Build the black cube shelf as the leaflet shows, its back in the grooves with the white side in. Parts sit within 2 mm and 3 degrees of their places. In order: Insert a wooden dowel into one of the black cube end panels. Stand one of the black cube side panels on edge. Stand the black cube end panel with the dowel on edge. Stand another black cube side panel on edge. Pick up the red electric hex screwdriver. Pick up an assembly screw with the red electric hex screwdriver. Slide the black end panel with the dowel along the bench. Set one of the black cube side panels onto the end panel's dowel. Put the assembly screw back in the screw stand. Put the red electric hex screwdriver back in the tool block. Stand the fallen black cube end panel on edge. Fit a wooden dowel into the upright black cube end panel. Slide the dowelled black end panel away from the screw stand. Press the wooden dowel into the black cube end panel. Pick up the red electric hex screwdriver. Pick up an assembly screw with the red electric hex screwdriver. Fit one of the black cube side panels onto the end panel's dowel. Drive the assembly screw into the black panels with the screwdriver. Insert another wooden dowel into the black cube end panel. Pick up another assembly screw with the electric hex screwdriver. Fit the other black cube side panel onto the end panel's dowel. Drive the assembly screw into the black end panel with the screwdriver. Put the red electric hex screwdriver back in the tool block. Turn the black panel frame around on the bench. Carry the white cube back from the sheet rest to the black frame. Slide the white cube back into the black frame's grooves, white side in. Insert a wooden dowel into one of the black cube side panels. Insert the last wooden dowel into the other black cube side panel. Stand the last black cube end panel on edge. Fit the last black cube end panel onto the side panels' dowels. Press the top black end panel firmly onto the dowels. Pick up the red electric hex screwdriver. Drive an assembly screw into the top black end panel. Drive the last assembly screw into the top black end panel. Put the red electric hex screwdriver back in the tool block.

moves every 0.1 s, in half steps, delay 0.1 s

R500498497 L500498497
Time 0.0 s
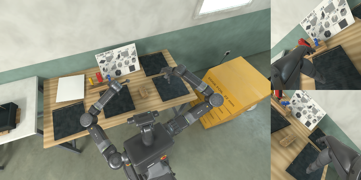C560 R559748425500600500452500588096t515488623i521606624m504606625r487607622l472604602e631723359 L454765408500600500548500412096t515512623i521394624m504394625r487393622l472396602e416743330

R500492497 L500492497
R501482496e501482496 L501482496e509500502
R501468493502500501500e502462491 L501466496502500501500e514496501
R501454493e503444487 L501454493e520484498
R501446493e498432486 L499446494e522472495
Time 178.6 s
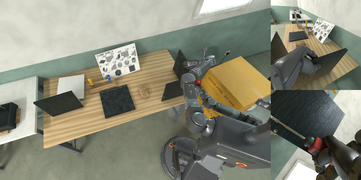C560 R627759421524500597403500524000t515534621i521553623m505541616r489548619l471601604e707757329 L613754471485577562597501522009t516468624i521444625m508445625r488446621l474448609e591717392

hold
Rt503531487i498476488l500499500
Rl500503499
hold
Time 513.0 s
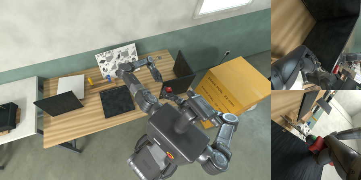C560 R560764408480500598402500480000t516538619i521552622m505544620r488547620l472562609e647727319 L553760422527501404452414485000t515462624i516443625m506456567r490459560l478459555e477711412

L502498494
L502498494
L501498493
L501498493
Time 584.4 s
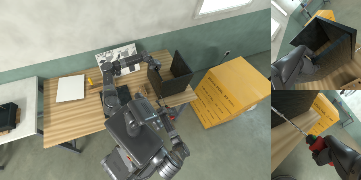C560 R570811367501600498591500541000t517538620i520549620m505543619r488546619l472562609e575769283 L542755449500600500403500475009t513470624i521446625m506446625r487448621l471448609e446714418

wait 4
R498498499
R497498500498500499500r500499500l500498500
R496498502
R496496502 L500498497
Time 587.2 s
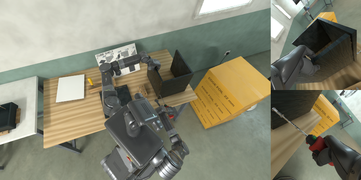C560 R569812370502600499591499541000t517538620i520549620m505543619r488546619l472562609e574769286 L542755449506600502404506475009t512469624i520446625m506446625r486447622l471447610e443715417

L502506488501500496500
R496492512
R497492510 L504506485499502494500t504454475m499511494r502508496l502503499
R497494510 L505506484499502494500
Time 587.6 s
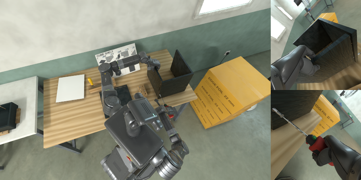C560 R569812371501600500591499541000t517538620i520549620m505543619r488546619l472562609e574769287 L541755450508600504404509474009t511469624i520446625m506446625r486447622l470447610e441715417

R498494509 L504506483499502494500
R498494509 Lm501514493
L504508483498502496500
R495494509 L504508483499502494500
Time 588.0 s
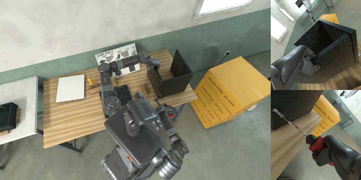C560 R569812372502600500591499541000t517538620i520549620m505543619r488546619l472562609e574769287 L541755450511599505404512474009t511469624i520446625m504446625r487446622l470447610e440715417

R495494509 L504508483499502494500
R497494510 L505508481499500494500
R497494510 L507508482t505455476m500513493
Lt510453473i499525486r502507497
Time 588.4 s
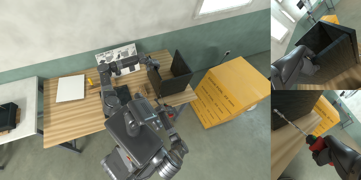C560 R569812372502600500591498541000t517538620i520549620m505543619r488546620l472562609e574769288 L541754450513599506404514475009t511469624i520446625m505446625r487446622l470446610e439715416

hold
R497492507
hold
hold
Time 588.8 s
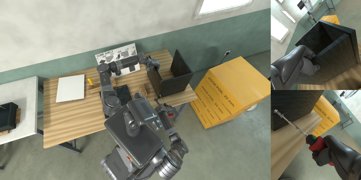C560 R568812373502600500591498541000t517538620i520549620m505543619r488546620l472562609e574769288 L541754450514599506404515474009t511469624i520445625m502446625r487446622l470446610e439715416

Rt503525490
hold
hold
hold
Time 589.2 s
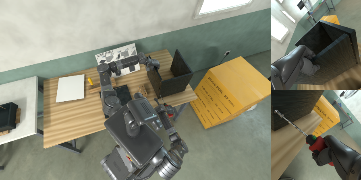C560 R568812373502600500591498541000t517538620i520549620m505543619r488546620l472562609e573769288 L541755450514599506404515475009t511469624i520445625m502446625r487446622l470446610e439715416

hold
hold
hold
hold
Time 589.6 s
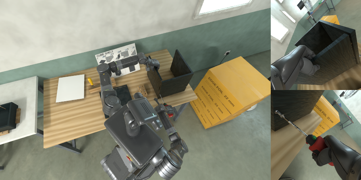C560 R568812373502600500591498541000t517538620i520549620m505543619r488546620l472562609e573769288 L541755450514599506404515475009t511469624i520445625m502446625r487446622l470446610e439715416

L505508484
hold
hold
hold
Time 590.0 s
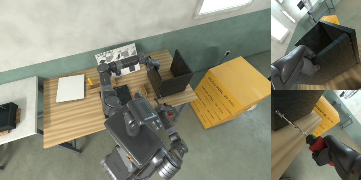C560 R568812373503600499591498541000t517538620i520549620m505543619r488546620l472562609e573768289 L541755450514599506404515475009t511469624i520445625m502446625r487446622l470446610e438715416

Lt509454474i499526486m503514492
hold
hold
Lm498513493
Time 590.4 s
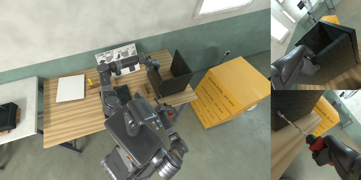C560 R568812373503600499591498541000t517538620i520549620m505543619r488546620l472562609e573768289 L541755450514599506404515475009t512469624i520445625m507446625r487446622l470446610e438715416

hold
hold
hold
Lt508454474m503514492
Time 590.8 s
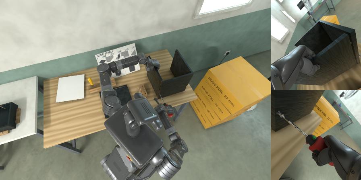C560 R568812373503600499591498541000t517538620i520549620m505543619r488546619l472562609e573768289 L541755450514599506404515475009t512469624i520445625m502446625r487446622l470446610e438715416

hold
hold
Lm498513493
L507506485498502499500
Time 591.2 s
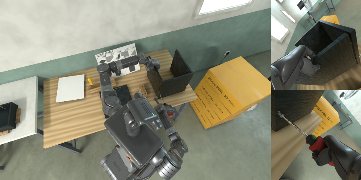C560 R568812373503600499591497541000t517538620i520549620m505543619r488546619l472562609e573768289 L541755450514599506404515474009t512469624i520445625m507446625r487446622l470446610e438715416

hold
L506506487
Lm503514492l504504498
hold
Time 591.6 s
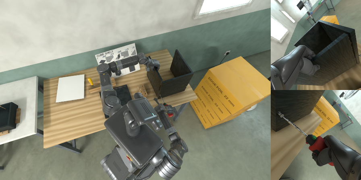C560 R568811373503600499591497541000t517538620i520549620m505543619r488546620l472562609e573768289 L541755450514599505404515475009t512469624i520445625m502446625r487446622l470446610e439715416

hold
hold
hold
Lt507454474r501507497l502504499
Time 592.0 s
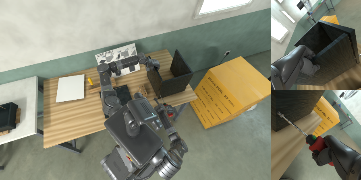C560 R568811373503600499591497541000t517538620i520549620m505543619r488546619l472562609e573768289 L541755450514599505404515475009t512469624i520445625m502446625r487446622l471446610e439715416

hold
hold
hold
hold
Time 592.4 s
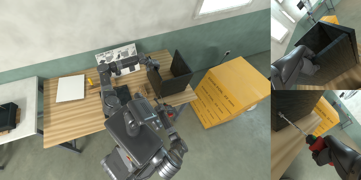C560 R568811373503600499591497541000t517538620i520549620m505543619r488546619l472562609e573768289 L541755449514599505404515475009t512469624i520445625m502446625r487446622l470446610e439715416

hold
hold
hold
hold
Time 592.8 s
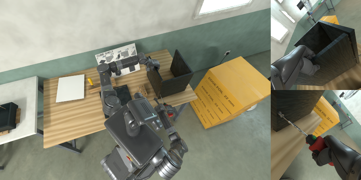C560 R568811374503600499591497541000t517538620i520549620m505543619r488546619l472562609e573768289 L542755449514599505404515475009t512469624i520445625m502446625r487446622l470446610e439715416

hold
hold
hold
hold
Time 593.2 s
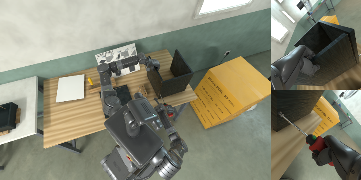C560 R568811374503600499591497541000t517538620i520549620m505543619r488546619l472562609e573768289 L542755449514599505404515475009t512469624i520445625m502446625r487446622l470446610e439715416

hold
hold
Lt506454474m503515491l502504499
hold
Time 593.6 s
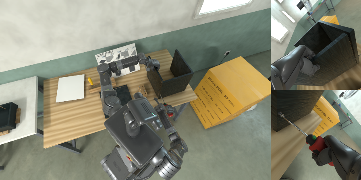C560 R568811374503600499591497541000t517538620i520549620m505543619r488546619l472562609e573768289 L542755449514599505404515475009t512469624i520445625m502446625r487446622l470446610e439715416

hold
Lm504516490l503503499
hold
Lm503515491l502503499
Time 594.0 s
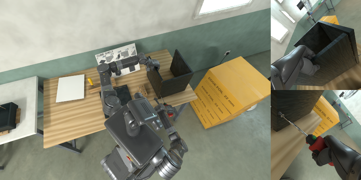C560 R568811374503600499591497541000t517538620i520549620m505543619r488546619l472562609e573768289 L542755449514599505404515475008t511469624i520445625m501446625r487446622l469447610e439715416

Lm500513493
hold
Lm503515491
Lm503516490
